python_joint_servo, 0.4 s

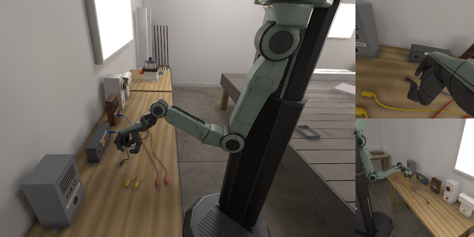R joints 59 4 110 10 -75 17, 420 -413 59, 32 13 -94, 38 -93 -1, 12, tips 22 34 129, 23 79 131, 8 53 90, -14 49 80. Torso joints 651. Base. Camera 784 193 627, -67 -56 -49, -66 75 4
arm.servo_j([1.025, 0.073, 1.924, 0.182, -1.303, 0.295])
arm.gripper.move(0.012)
arm.move_thumb(0.022, 0.034, 0.129)
arm.move_index(0.023, 0.079, 0.131)
arm.move_middle(0.008, 0.053, 0.090)
arm.move_ring(-0.014, 0.049, 0.080)
torso.move(0.651)
base.move(0.000, 0.000, 0.000)

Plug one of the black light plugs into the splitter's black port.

arm.servo_j([1.140, 0.152, 1.798, 0.341, -1.311, 0.057])
arm.move_thumb(0.022, 0.035, 0.129)
